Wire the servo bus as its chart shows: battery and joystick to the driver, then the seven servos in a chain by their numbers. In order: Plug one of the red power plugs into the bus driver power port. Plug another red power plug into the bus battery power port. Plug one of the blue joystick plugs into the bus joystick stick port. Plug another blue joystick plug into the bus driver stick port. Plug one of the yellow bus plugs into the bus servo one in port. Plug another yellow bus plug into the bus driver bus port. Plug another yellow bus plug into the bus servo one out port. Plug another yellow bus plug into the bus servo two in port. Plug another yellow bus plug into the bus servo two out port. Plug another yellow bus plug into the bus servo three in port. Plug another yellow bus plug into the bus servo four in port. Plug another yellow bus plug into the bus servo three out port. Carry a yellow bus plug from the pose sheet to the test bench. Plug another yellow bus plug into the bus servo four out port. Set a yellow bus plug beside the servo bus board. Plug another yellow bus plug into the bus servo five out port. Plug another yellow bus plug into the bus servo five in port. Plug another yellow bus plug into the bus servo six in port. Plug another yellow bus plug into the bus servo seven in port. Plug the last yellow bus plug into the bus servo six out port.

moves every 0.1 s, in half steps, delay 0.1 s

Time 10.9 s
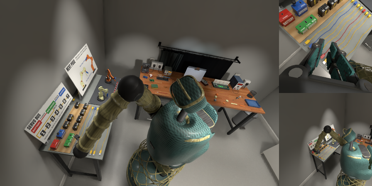C544 R434747365479582553593500536018e505599358

B500500424
B500500428
B500500432
B500500438
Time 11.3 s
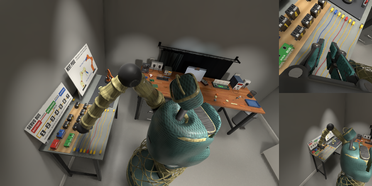C544 R435747402492582556599500515018e503599381

B500500443
B500500450
R500500498 B500500456
B500500464
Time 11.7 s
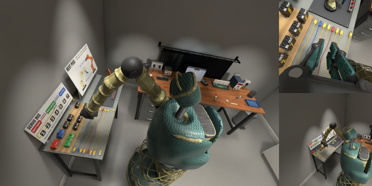C544 R441747429501582557600500498018e505599397

R500500496 B500500471
R498498496502500500500 B500500478
B500500486
hold
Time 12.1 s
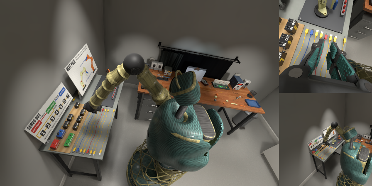C544 R445747441506582557600500490018e507599406

R500500498
hold
R500500498
hold
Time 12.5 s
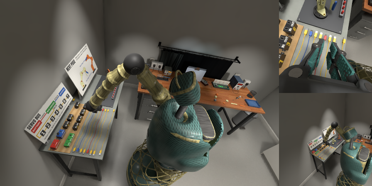C544 R445747442506582557599500490018e507599406

hold
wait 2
Re496498522
Re493496545
Re490496555
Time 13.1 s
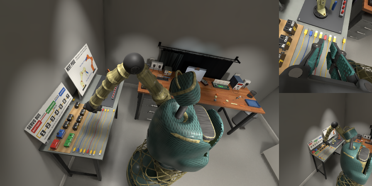C544 R445747441506582557599500490018e507599408

Re490496557
Re489498559
R502500498e489500559
R502500502502500500500e489504545
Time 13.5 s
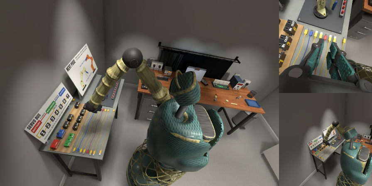C544 R445747442506582557599500490018e505598420

R501500506506500499500
R502502516518500498500e485516474
R502506532539500496500e468536424
R503516545557500492500e448566393
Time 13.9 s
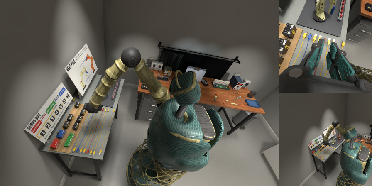C544 R446747445506576565599500490018e503599423

R503536541565500491500e419596414
R502554532565498493500e405620435
R501570524555498494500e404628459
R503578512541498497500e412624494
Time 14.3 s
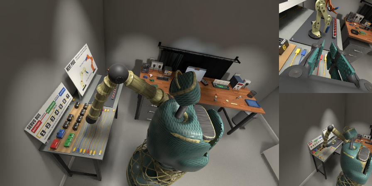C544 R446755453509540591599500490018e487618406

R503578508522498498500e425600540
R503572510e441576564
R503552512502500500500e461554546
R503532506e480532516
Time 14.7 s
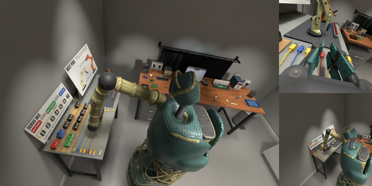C544 R446771455509526596600500490018e471639412

R502514498e494514501
hold
hold
hold
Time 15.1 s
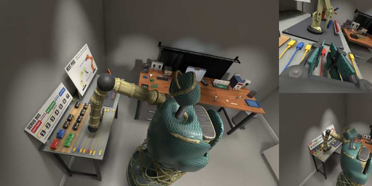C544 R446774455509526596600500490018e469643414

R502502502
R501504506
R503510512
R502512516
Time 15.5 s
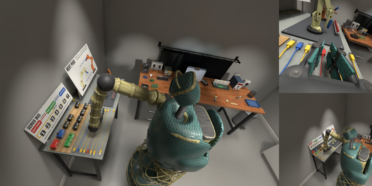C544 R447775457509526596600500490018e469644414

R502510518500498498500
R504506519
R504504517
R502502514
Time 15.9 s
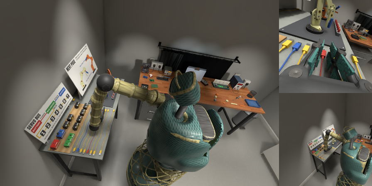C544 R447777461509526596600499491018e468645415

R501502510
R499500506
R500500502
hold
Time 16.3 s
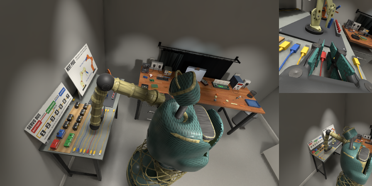C544 R447777463509526596600499491018e467646416

R500500500500500500482
hold
hold
hold
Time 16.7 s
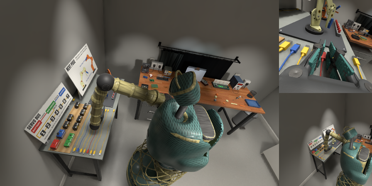C544 R447777463509526596600499491013e467646416

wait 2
R500484500e505486509
R500462498e515466510
R499430492496502502500e533432514
R496406477488502503500e552404522
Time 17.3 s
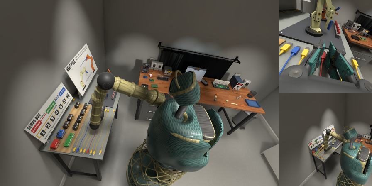C544 R447774463508526596600499491013e469642417

R487390450473502503500e573378546
R480390423457502503500e588372574
R475400403445502504500e590386597
R470414390437500505500e582412612
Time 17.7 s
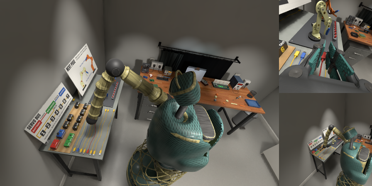C544 R445752452508544589600500491013e483618427

R467442384433500507500e558450615
R465472379431502506500e529486614
R459494379431502506500e506514607
R449502378431502506500e489534599
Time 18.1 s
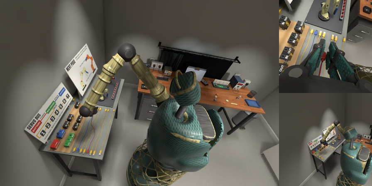C544 R439739428506580559600500491013e496606449

R434504372431502506500e472554591
R420502368431500506500e458572584
R412504371431500506500e452584573
R411504381435502509500e450592565
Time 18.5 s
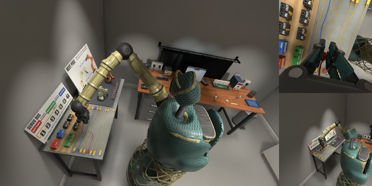C544 R426739400502599515600499491013e490616467

R417504410447502506500e454586547
R426508441463500506500e461572526
R432524464479500504500e462560502
R436544479e460556483
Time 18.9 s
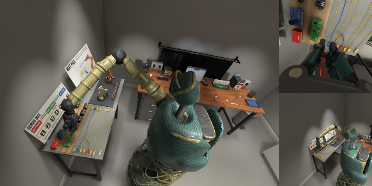C544 R408739381499598478600499491013e480633475

R441566485e459556473
R449580488e459558471
R465586492e465554474
R480580496e474546483
